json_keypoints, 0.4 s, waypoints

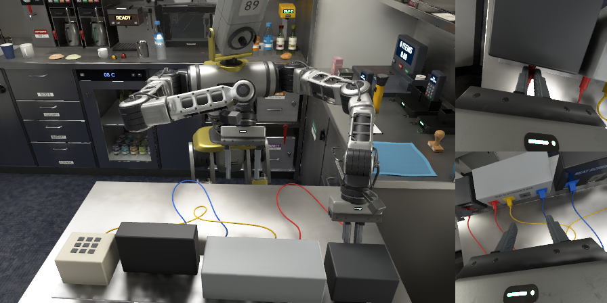R 500 -39 177, 55 -11 -83, -19 -98 -1, 60. L 660 199 49, 34 -7 -94, -20 -98 0, 12. Base. Camera 1204 -165 676, -85 11 -52, 13 99 -1
{"right": {"points": [433.6, -26.0, 276.2, 507.8, 0.4, 177.3, 492.3, -77.8, 176.9]}, "left": {"points": [619.7, 207.6, 161.8, 657.0, 183.5, 49.2, 663.4, 215.3, 49.2]}, "base": [0.0, 0.0, 0.000]}

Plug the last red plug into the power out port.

{"right": {"points": [434.6, -26.3, 275.7, 508.7, 0.1, 176.8, 493.2, -78.0, 176.3]}, "left": {"points": [627.7, 206.0, 161.1, 668.0, 187.2, 49.1, 672.0, 207.3, 49.1]}, "base": [0.1, 0.0, 0.000]}
